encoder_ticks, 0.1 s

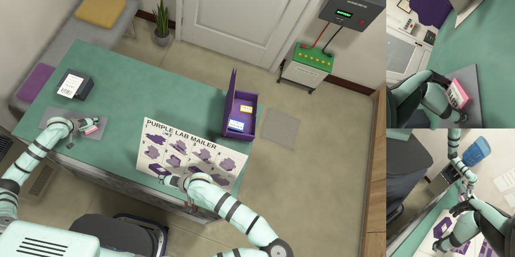R joints 76 87 -80 135 113 -44 -14, 332 -170 1062, 7 0 -100, 13 99 1, 67, tips 13 0 105, 18 79 105, 4 79 105. L joints 23 40 -17 93 66 -71 -6, 523 281 899, 17 18 -97, -73 68 0, 65, tips 13 -2 105, 17 -83 106, 3 -76 105. Torso joints 334. Base. Camera 148 -217 2101, 38 2 -92, 24 -97 8
2912,3036,1138,3587,3332,1542,1885,67,13,0,105,18,79,105,4,79,105,2311,2500,1851,3108,2798,1237,1981,65,13,-2,105,17,-83,106,3,-76,105,334,0,0,2048

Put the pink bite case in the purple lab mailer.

2912,3036,1138,3587,3332,1542,1885,67,13,0,105,18,79,105,4,79,105,2312,2500,1851,3108,2798,1237,1981,61,13,-5,105,17,-87,105,3,-71,105,334,0,0,2048
